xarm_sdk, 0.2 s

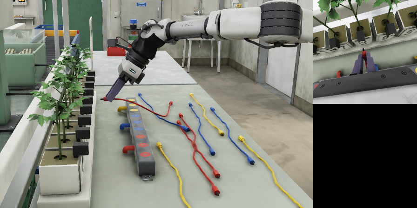R 891 -260 123, 56 -14 -82, -24 -97 1, 11. Base. Camera 1168 811 432, -35 -89 -29, -93 36 2
arm.set_servo_cartesian([890.8, -260.5, 123.3, 179.6, -35.1, -13.7])
arm.set_gripper_position(88)
base.move(0.0, 0.0, 0.0)

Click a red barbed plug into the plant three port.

arm.set_servo_cartesian([890.5, -260.2, 123.2, 179.6, -35.0, -13.6])
arm.set_gripper_position(0)
